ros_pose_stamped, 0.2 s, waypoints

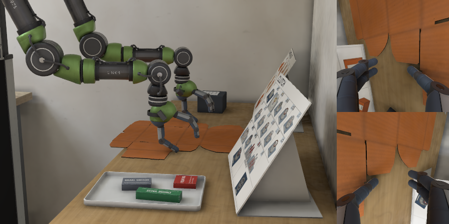R 626 -60 920, 60 13 -79, 77 16 61, 64, tips 0 -40 145, 12 41 146, -12 41 146. L 625 313 919, 60 -13 -79, -77 16 -62, 64, tips 0 40 145, 12 -41 147, -12 -41 147. Base. Camera 904 -1536 1367, -21 95 -23, 98 22 -1
right_pose: {position: {x: 0.6264, y: -0.0605, z: 0.9196}, orientation: {x: 0.595, y: 0.735, z: 0.252, w: 0.203}}
right_gripper: {position: 0.0638}
right_thumb: {thumb_x: 0.0000, thumb_y: -0.0402, thumb_z: 0.1453}
right_index: {index_x: 0.0115, index_y: 0.0407, index_z: 0.1465}
right_middle: {middle_x: -0.0115, middle_y: 0.0407, middle_z: 0.1465}
left_pose: {position: {x: 0.6247, y: 0.3134, z: 0.9194}, orientation: {x: -0.595, y: 0.735, z: -0.253, w: 0.206}}
left_gripper: {position: 0.0637}
left_thumb: {thumb_x: 0.0000, thumb_y: 0.0400, thumb_z: 0.1451}
left_index: {index_x: 0.0115, index_y: -0.0408, index_z: 0.1467}
left_middle: {middle_x: -0.0115, middle_y: -0.0408, middle_z: 0.1467}
base: {forward: 0.0000, left: 0.0000, turn_left: 0.000}

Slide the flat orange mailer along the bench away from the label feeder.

right_pose: {position: {x: 0.6145, y: -0.0529, z: 0.9196}, orientation: {x: 0.598, y: 0.735, z: 0.248, w: 0.200}}
right_gripper: {position: 0.0680}
right_thumb: {thumb_x: 0.0000, thumb_y: -0.0432, thumb_z: 0.1454}
right_index: {index_x: 0.0115, index_y: 0.0411, index_z: 0.1465}
right_middle: {middle_x: -0.0115, middle_y: 0.0411, middle_z: 0.1465}
left_pose: {position: {x: 0.6112, y: 0.3053, z: 0.9194}, orientation: {x: -0.599, y: 0.731, z: -0.253, w: 0.209}}
left_gripper: {position: 0.0690}
left_thumb: {thumb_x: 0.0000, thumb_y: 0.0444, thumb_z: 0.1461}
left_index: {index_x: 0.0115, index_y: -0.0404, index_z: 0.1464}
left_middle: {middle_x: -0.0115, middle_y: -0.0404, middle_z: 0.1464}
base: {forward: 0.0004, left: 0.0000, turn_left: 0.000}
